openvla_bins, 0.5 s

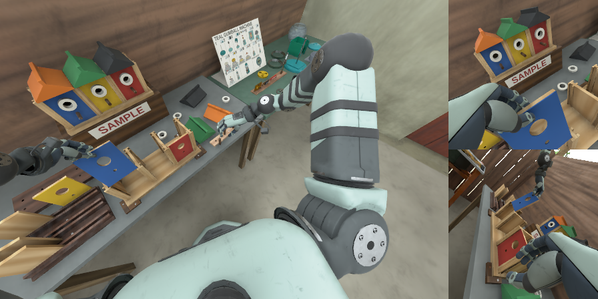R 7 -64 635, -34 54 77, -93 -6 -37, 24, tips 13 21 104, 18 58 106, 3 58 105, -10 58 102. L -412 16 465, 40 26 88, 66 59 -47, 4, tips 14 -37 104, 19 -55 106, 3 -53 106, -9 -32 50. Base. Camera 1467, 0 -53 -85

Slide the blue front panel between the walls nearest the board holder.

128 128 128 128 128 128 77 128 128 128 128 128 128 128 128 128 128 128 128 145 143 119 158 103 144 0 128 128 128 128 128 128 128 128 128 128 128 128 128 128 128
